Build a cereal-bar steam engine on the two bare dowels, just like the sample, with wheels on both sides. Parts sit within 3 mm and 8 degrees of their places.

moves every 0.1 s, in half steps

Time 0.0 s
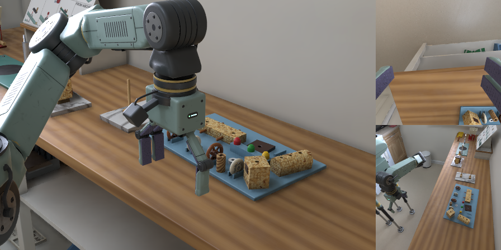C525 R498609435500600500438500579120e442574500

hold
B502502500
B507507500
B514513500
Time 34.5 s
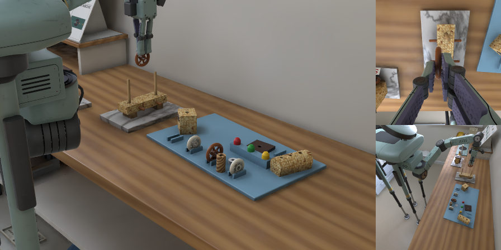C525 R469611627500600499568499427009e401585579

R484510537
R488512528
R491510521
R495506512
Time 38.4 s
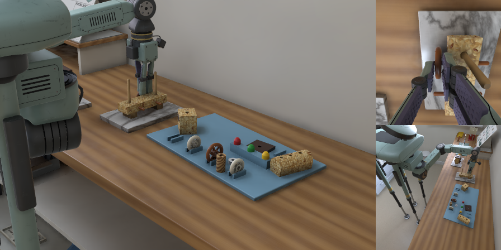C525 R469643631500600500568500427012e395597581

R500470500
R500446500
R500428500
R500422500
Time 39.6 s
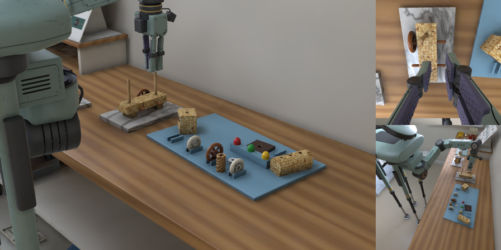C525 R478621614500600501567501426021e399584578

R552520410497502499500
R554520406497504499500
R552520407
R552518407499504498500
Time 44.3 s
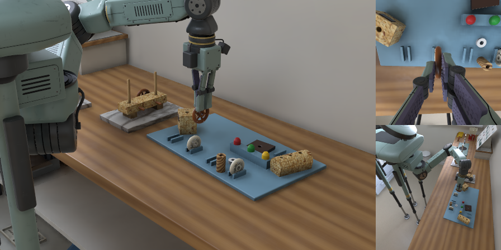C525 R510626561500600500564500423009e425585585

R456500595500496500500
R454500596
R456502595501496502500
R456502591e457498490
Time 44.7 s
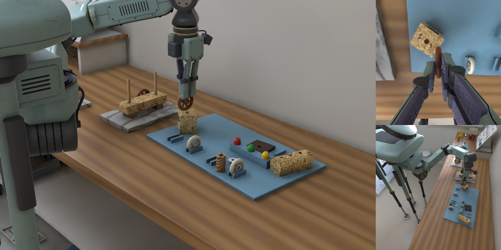C525 R500626582500600499566499425009e413590585

R455500593503496501500e458482483
R456498595502496499500e465492488
R458500591
R463502579501498502500
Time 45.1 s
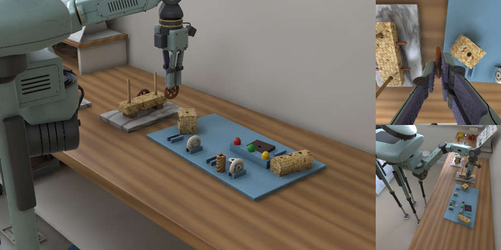C525 R490626602500600499568499427009e405589582

R470500564
R480500544503498501500
R487500529
R495500515
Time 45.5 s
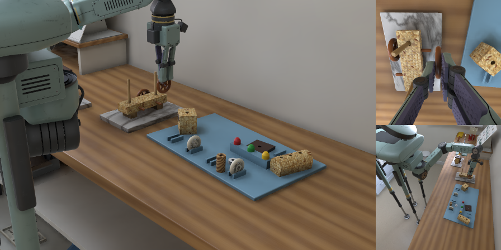C525 R485627613500600500569500427009e404590582

hold
hold
hold
R499514498
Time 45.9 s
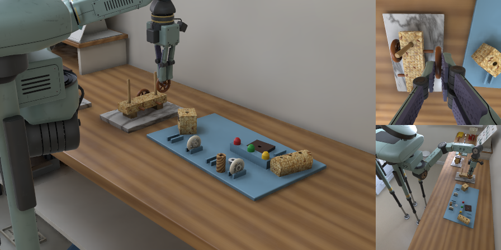C525 R485627614500600500569500427009e404590582

R499530498
R499546498
R500554500
R500550500
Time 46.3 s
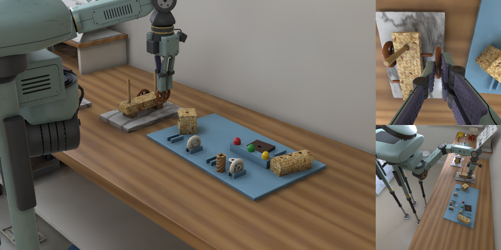C525 R485636613500600500569501427009e402594583

R500544500
R498530501
R496520505
R494510506
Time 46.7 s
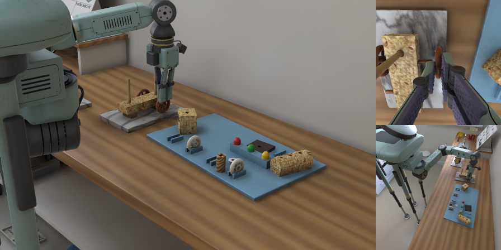C525 R485643614500600500569501427009e401598583

R491502508
R490498511
R490500511
R492500509
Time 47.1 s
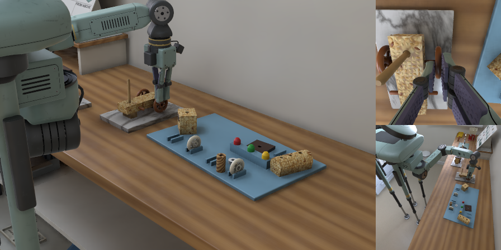C525 R482643616500600500569500428009e400598583

R493500508
R496500505
hold
hold
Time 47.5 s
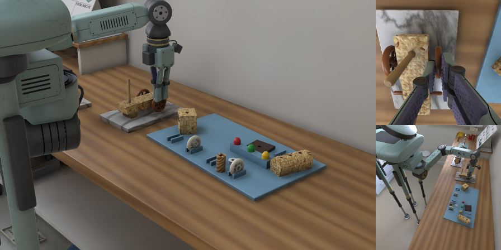C525 R481643617500600500569500427009e399598583

hold
hold
hold
R500500500500500500503
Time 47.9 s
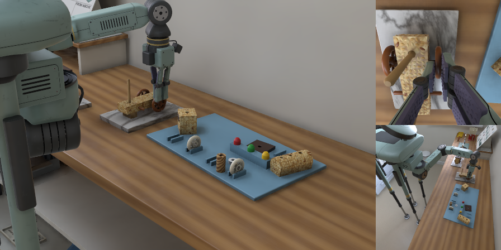C525 R481643617500600500569500427009e399598583

hold
hold
hold
hold
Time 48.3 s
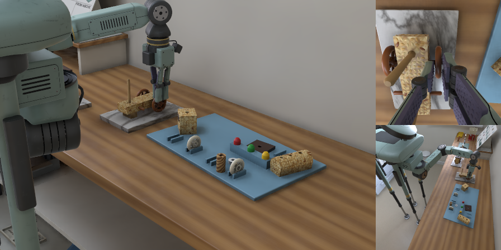C525 R481643617500600500569500427012e399598583

hold
hold
hold
R500486500
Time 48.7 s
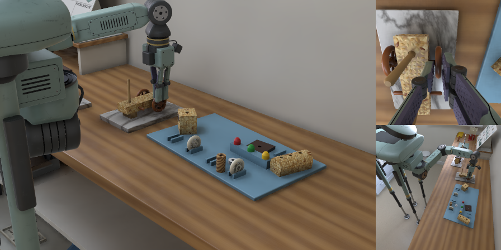C525 R481643617500600500569500427012e399598583

R500470500
R500448500
R500432500
R500424500
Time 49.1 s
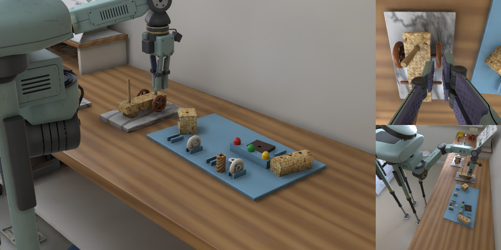C525 R481633617500600500569500428012e401593582

R501428497
R506442487
R511458475500502500509
R516484460
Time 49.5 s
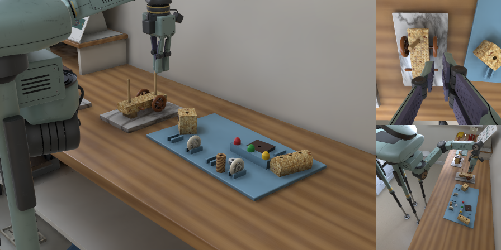C525 R483620614500600500568500427013e403586581

R521506448500502500500
R530520432500504500500
R535528417
R536532412497504499500
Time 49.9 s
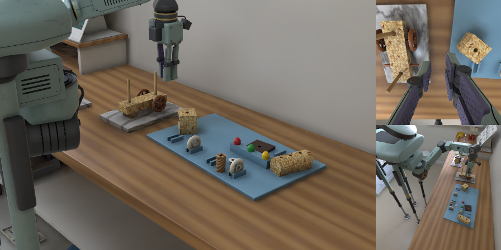C525 R489623600500600501567501426021e404586581

R539534408497504499500
R540534405500504500500e524506509
R540532405500504500500
R539532408497504499500
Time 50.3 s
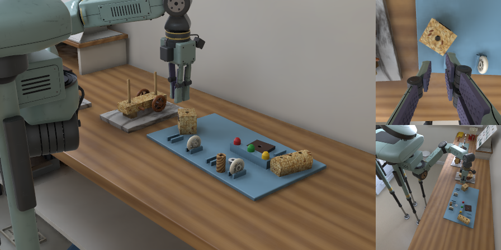C525 R497630579500600501564501424021e409587582

R538530413497504499500
R534528423
R527524436500502500500
R521528448
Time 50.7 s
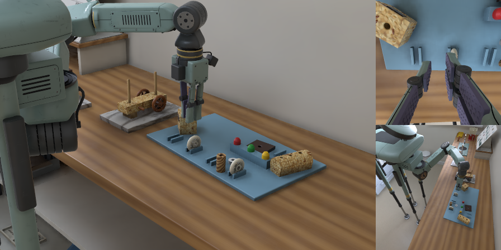C525 R504637562499600501563501422021e417585584

R517532462499502498500
R510530478
R505526488
R500516496
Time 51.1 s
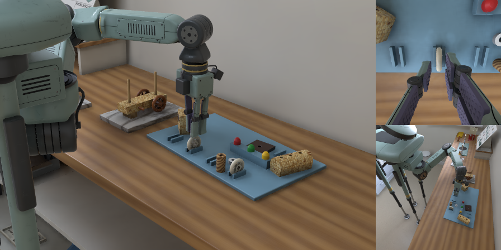C525 R507643556500600501562500422021e421587585

hold
hold
hold
R501508502
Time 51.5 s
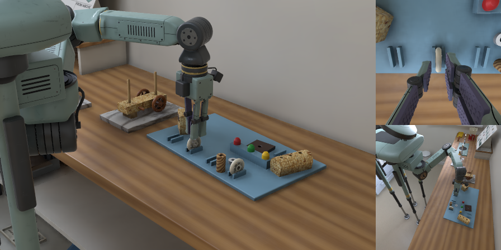C525 R507644556500600500562500422021e421587585

R501516502
R500518500
R500512500
R500506500
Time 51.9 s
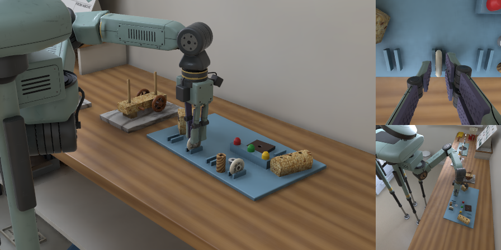C525 R507647557500600500562500422021e421588585

hold
hold
R500500500500500500487
hold
hold
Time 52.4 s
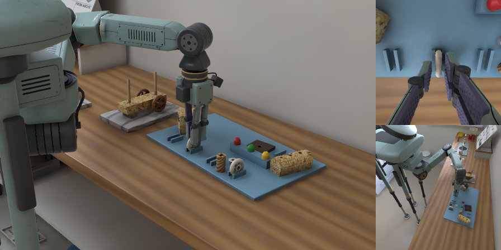C525 R507647556500600500562500422017e421588585

hold
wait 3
R500500500500500500496
R500498500500500500497
R500490500
